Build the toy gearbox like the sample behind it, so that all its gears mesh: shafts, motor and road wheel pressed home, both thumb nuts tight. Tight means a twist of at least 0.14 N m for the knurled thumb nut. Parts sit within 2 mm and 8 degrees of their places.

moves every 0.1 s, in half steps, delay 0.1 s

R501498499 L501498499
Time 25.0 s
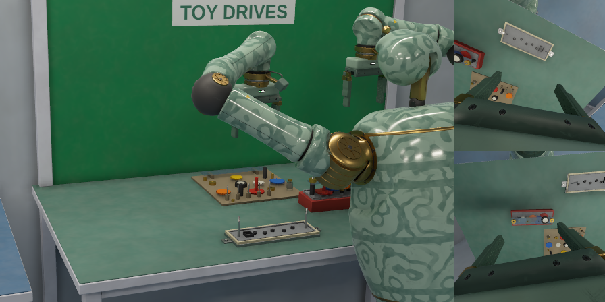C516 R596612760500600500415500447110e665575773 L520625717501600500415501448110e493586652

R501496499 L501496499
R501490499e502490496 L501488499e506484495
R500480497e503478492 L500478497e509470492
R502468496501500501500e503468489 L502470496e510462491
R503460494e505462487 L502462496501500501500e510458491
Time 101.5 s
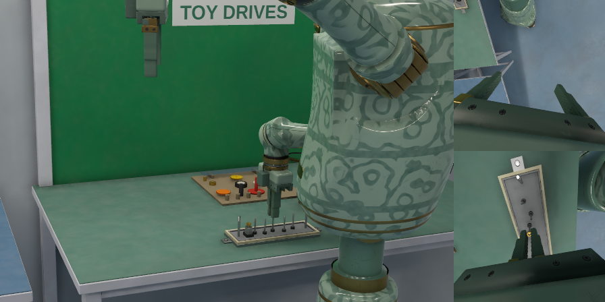C516 R533678708499600500539500408009e606619709 L468559568500600501504501400110e524514522

R500510500
R500510500
R501508501
R501508501
R500510500
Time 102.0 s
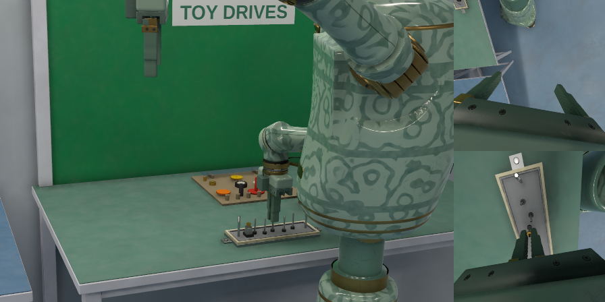C516 R533681708499600500539500408009e605619710 L468559568500600501504501400110e524514522

R500510500
R500510500
R500510500
R500508500
R500508500
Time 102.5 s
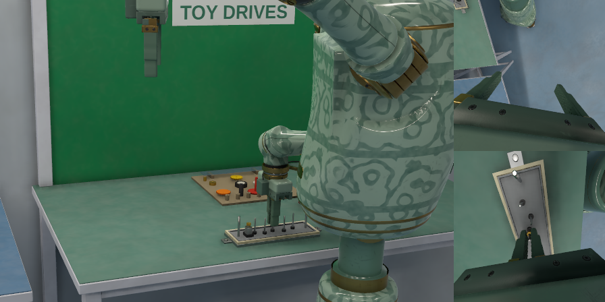C516 R533683708499600500539500408009e605619710 L468559568500600501504501400110e524514522

R501510499
R501510499
R500508500
hold
hold
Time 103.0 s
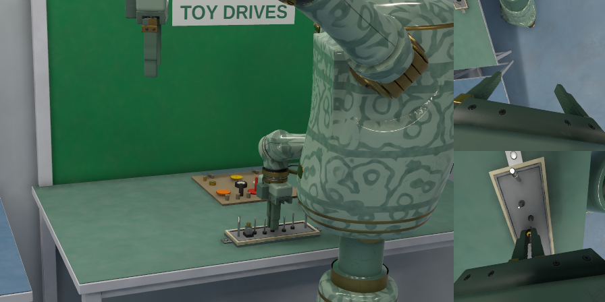C516 R533686708499600500539500408009e605619710 L468559568500600501504501400110e524514522

hold
R501498501500500500511
hold
R500500500
hold
hold
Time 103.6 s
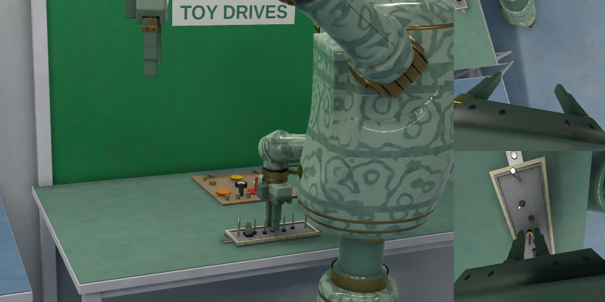C516 R533686708499600500539500408020e605619710 L468559568500600501504501400110e524514522

hold
R500486500
R500468500500500500505e505498493
R501440501500494500500e506498495
R501418501500486500500
R500400503500482500500
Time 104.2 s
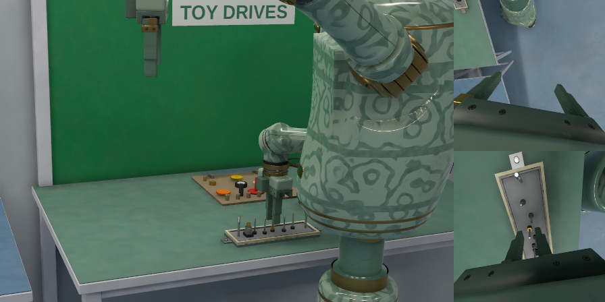C516 R533676708499600500542500409025e606619710 L468559568500600501504501400110e523514522

R497392506500482500500
R495408507500484500500
R497450506
hold
hold
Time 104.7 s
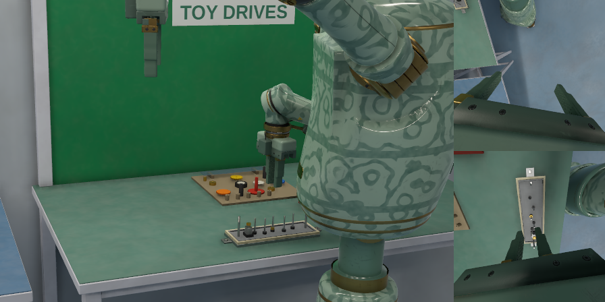C516 R532656709499600500552500415025e603619713 L468559568500600501504501400110e524514522

R500500500
hold
R499500501
R495496513
R489492526500498500500e486492540
R478486553499490499500e475482577
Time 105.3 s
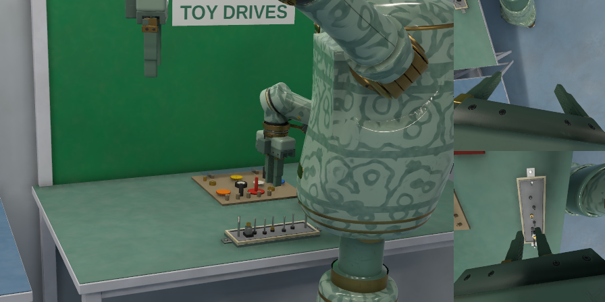C516 R531655711499600500552500415025e601619717 L468559568500600501504501400110e524514522

R468480575499482499500e467466603
R461474590500478500500e463458605
R458472599501478501500e461464582
R456472600500478500500e458476558
R456472600500476500500e456480546
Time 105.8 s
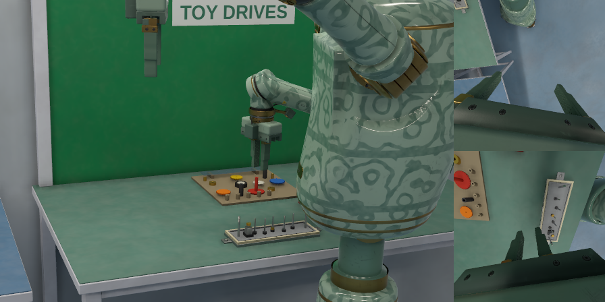C516 R521649733500600499566500425025e591610740 L468559568500600501504501400110e524514522

R456474600501476501500e454482539
R457474601503478500500e450484535
R457474601503478500500e446486530
R459474600500478500500e447474537
R459476600500476500500e447466540
